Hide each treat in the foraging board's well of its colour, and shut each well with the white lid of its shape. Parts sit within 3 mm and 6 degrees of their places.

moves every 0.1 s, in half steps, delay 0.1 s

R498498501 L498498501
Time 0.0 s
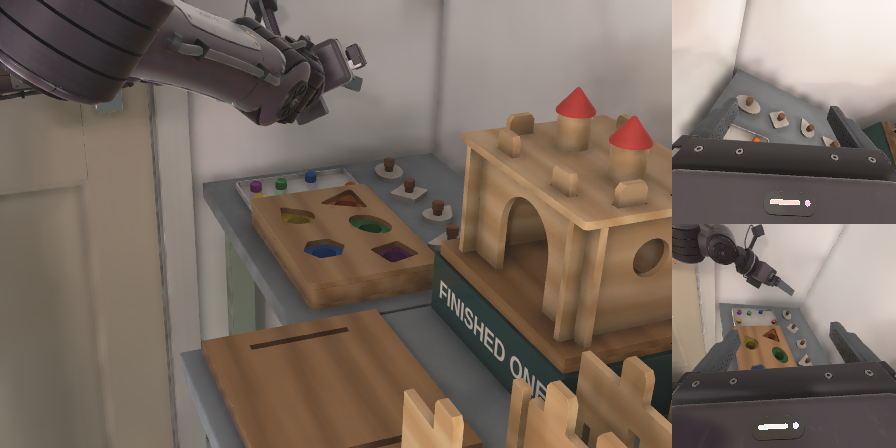C525 R494583524511530595590457503110e462531393 L503612608585541533548465419110e369596566

L497500503
L494500507 B500499498
L491500510500498500500 B499498497
L489498512 B499497495
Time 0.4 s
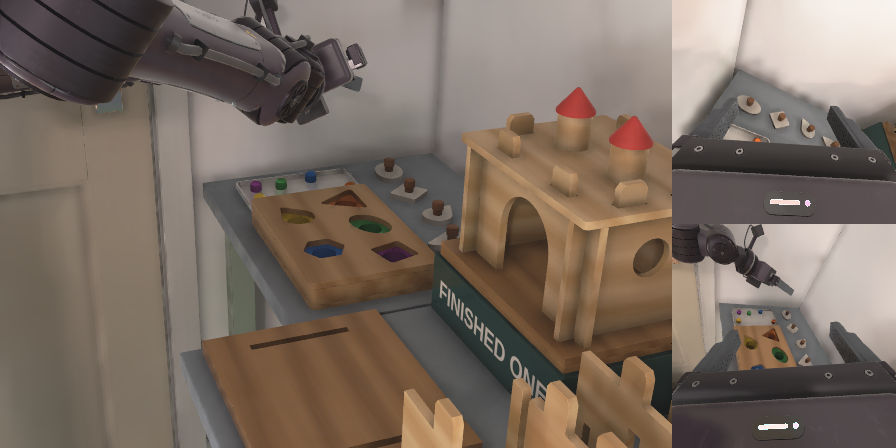C525 R494583524511530595590457503110e462532393 L503612609585541532547465419110e369596566

L488498516500498500500 B499496494
L485498521500496500500 B499495492
R498500500 L484498525500496500500 B499495491
L483498529500496498500 B498494489
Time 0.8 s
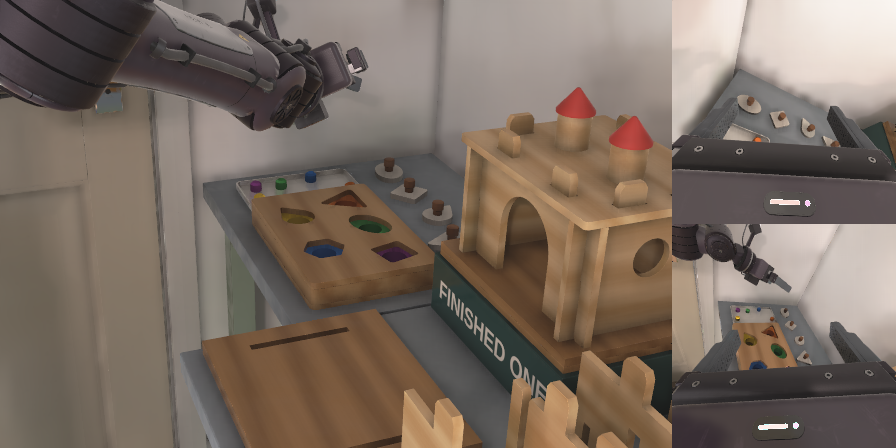C525 R495583520513530595590457501110e460532390 L503612608585541533548465419110e369595566

L479500534500494498500 B498493488
L474500537500494500500e491498502 B498492487
L474498539500494500500e491496504 B498492486
L473498543500494500500e490496508 B497491484
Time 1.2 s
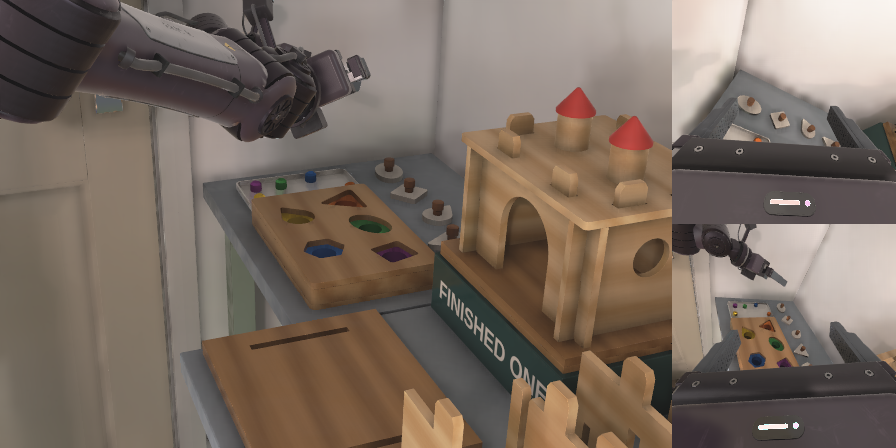C525 R495583513517530594590457497110e456532384 L503612609585541533548465420110e369594565

L470498546500494500500e487494509 B497490483
L467500550500492500500e487494509 B497489482
L467500552500492500500e487494509 B497489481
L466498553500492500500 B497488480
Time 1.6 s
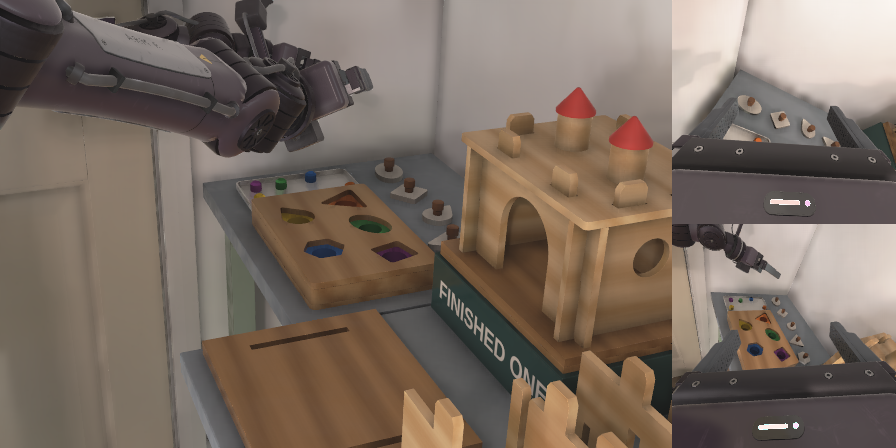C525 R496583501522530593590457492110e448532375 L503612609585541533548465419110e370593563

L463498557500492500500 B497488479
L463500559500490500500 B496487478
L462500561500490500500 B496487478
L460498562500490500500e486492507 B496487477
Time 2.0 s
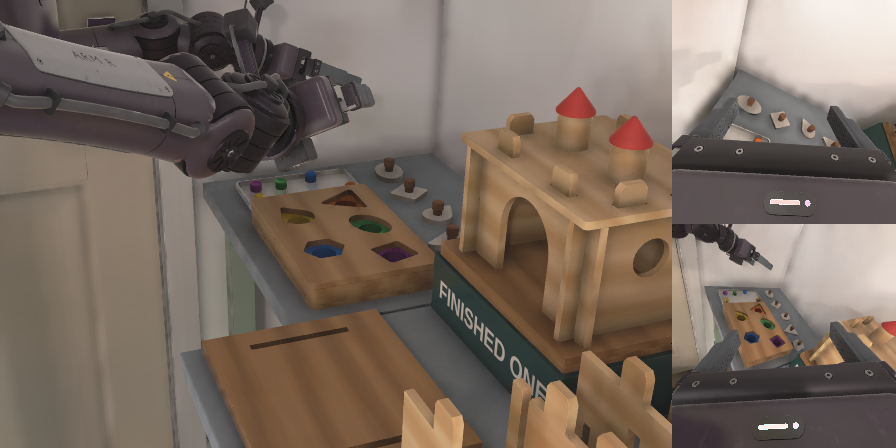C525 R496583491528530591589457487110e442532368 L503612609585541533548465420110e370591562

L460498562500490500500e488492505 B496487477
L460500564500490500500e485492509 B496486476
L460500564500490500500e485490511 B496486476
L460498564500490500500e487490509 B496486476
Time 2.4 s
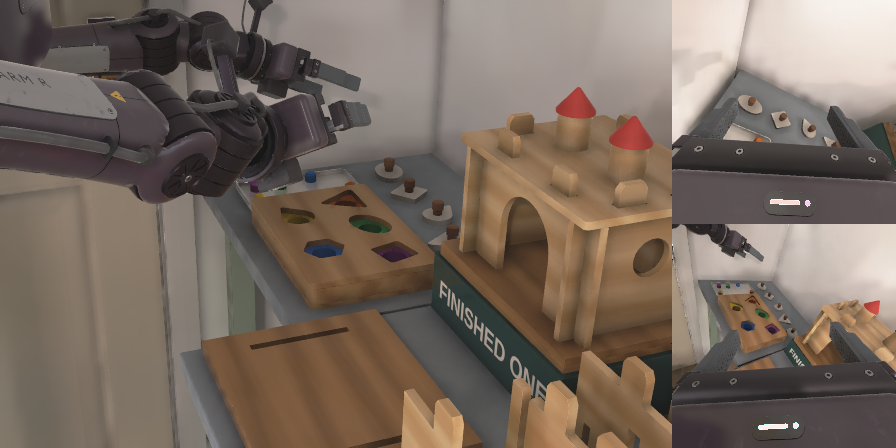C525 R495583475535530589588457479110e430532356 L503612609585541533548465420110e371588559

L457498566500490500500e487490509 B496486476
L457500566500490500500e487490509 B496485476
L459498566500490500500e487490509 B496486476
L460498564500490500500e489490510 B496486476
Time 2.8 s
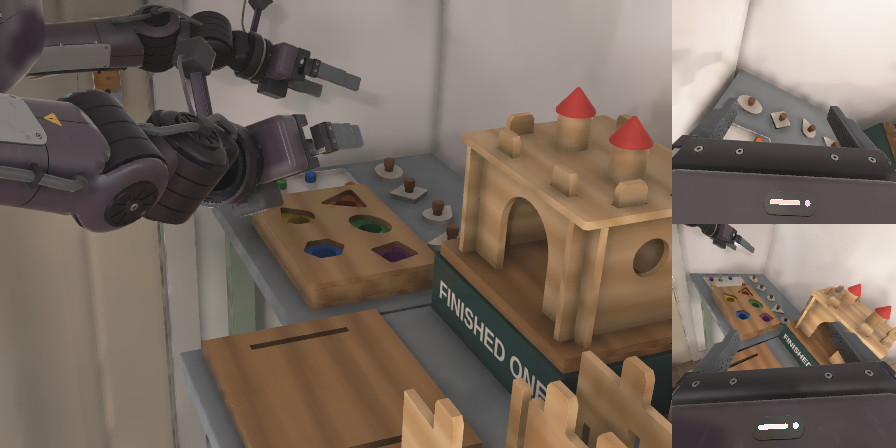C525 R493583463541530586587457474110e422532350 L502612609585541533548465420110e372587557

L460498564500490500500e490490508 B496486476
L460500562500490500500e490492508 B496486476
L460500560500492500500e490492508 B496487477
L462498561500492500500e492492508 B496487478
